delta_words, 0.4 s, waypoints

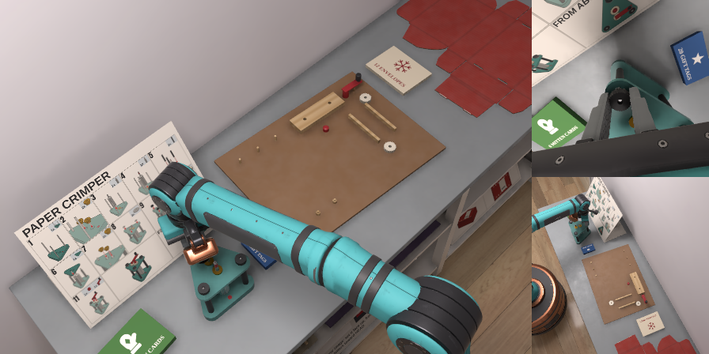R -248 1264 705, 1 100 0, 91 -1 42, 24. Camera 1403, -6 82 57, 100 7 0

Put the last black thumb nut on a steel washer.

R down 1 away 1 cw 56 close 4
